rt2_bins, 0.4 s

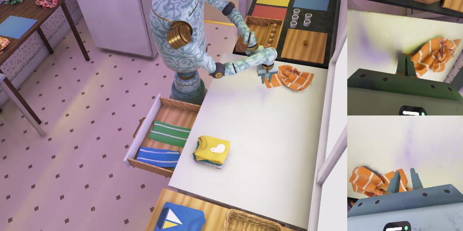R 526 -134 896, 7 1 -100, -97 -21 -7, 28. L 488 81 845, 42 -8 -90, 85 -32 42, 2. Base. Camera 383 -1474 2279, -21 58 -79, 97 20 -11

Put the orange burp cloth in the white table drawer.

0 128 128 128 128 128 128 190 131 111 128 128 128 119 247 128 128 137
